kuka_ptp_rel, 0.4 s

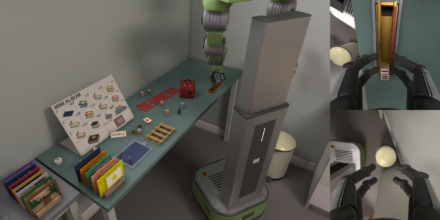R joints 69 -25 63 54 37 -113 49, 215 -543 90, 0 0 -100, 17 -99 0, 39, tips 18 -28 147, 18 27 147, -18 27 146, -18 -27 147. L joints -40 21 16 47 149 101 41, 456 -121 37, 0 0 -100, 85 53 0, 31, tips 18 24 147, 18 -24 146, -18 -24 147, -18 24 147. Torso joints 842. Base. Camera -915 881 925, 76 -32 -56, -40 -92 -2

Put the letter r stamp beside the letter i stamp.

R: PTP_REL {A1 -11.99, A2 -5.84, A3 1.50, A4 3.31, A5 -0.56, A6 1.63, A7 2.68}
R: GRIP(39.3)
L: PTP_REL {A1 0.46, A2 -3.92, A3 5.35, A4 4.21, A5 -3.77, A6 7.86, A7 -3.63}
L: GRIP(39.0)
